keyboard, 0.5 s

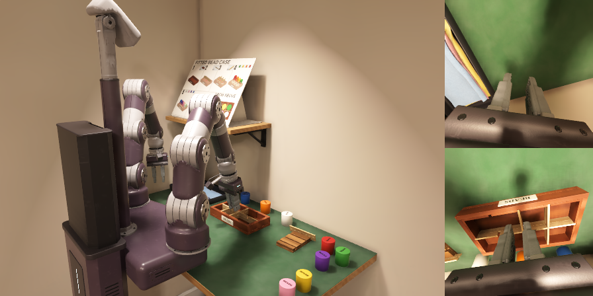R 46 541 1211, 17 98 13, -64 1 77, 18. L -297 511 1452, 4 100 0, -99 4 -16, 27. Base. Camera 613, 0 24 97, 100 0 0

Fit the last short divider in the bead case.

R> d25 r2 s19 q10
